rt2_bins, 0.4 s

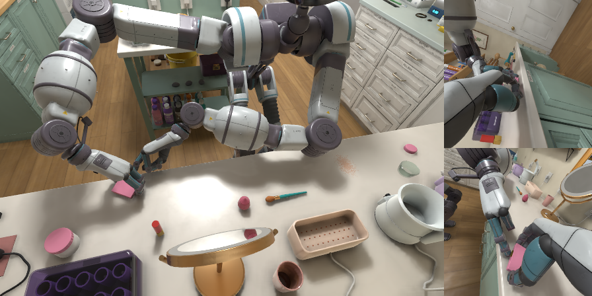R 485 -665 824, -7 5 -100, 53 84 0, 71, tips 21 13 153, 30 103 155, 6 104 155. L 473 -572 810, 60 -20 -77, 1 97 -25, 0, tips 44 -96 117, 41 -135 150, 7 -50 80. Camera 932 -457 1489, -61 16 -77, 22 97 3

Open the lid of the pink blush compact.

0 128 129 123 120 115 128 136 128 128 128 128 128 128 128 128 128 129 128 131 128 128 128 255 128 128 128 126 128 128 128 128 128
